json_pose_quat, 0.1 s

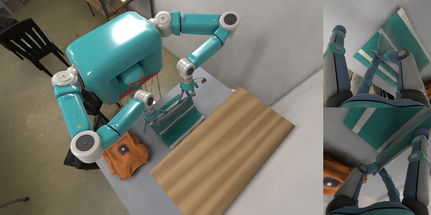R 338 -56 142, 21 -1 -98, 98 4 21, 0, tips 0 -2 123, 85 0 118, 0 11 122, -75 0 122. L 334 204 141, 20 2 -98, 98 5 20, 1, tips 0 17 121, 76 0 122, 0 3 122, -76 0 122. Base. Camera 619 -172 949, -36 22 -90, 64 77 -7
{"right": {"position": [0.338, -0.056, 0.142], "rotation": [0.077, 0.690, 0.716, 0.070], "gripper": 0.000, "thumb": [0.000, -0.002, 0.123], "index": [0.085, 0.000, 0.118], "middle": [0.000, 0.011, 0.122], "ring": [-0.075, 0.000, 0.122]}, "left": {"position": [0.334, 0.204, 0.141], "rotation": [0.066, 0.685, 0.722, 0.073], "gripper": 0.001, "thumb": [0.000, 0.017, 0.121], "index": [0.076, 0.000, 0.122], "middle": [0.000, 0.003, 0.122], "ring": [-0.076, 0.000, 0.122]}, "base": [0.000, 0.000, 0.000]}

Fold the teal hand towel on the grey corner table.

{"right": {"position": [0.321, -0.057, 0.121], "rotation": [0.071, 0.691, 0.716, 0.065], "thumb": [0.000, 0.026, 0.097], "index": [0.086, 0.000, 0.117], "middle": [0.000, -0.025, 0.089]}, "left": {"position": [0.317, 0.203, 0.120], "rotation": [0.062, 0.685, 0.723, 0.064], "gripper": 0.000, "thumb": [0.000, -0.008, 0.104], "index": [0.075, 0.000, 0.122], "middle": [0.000, 0.038, 0.084], "ring": [-0.075, 0.000, 0.122]}}
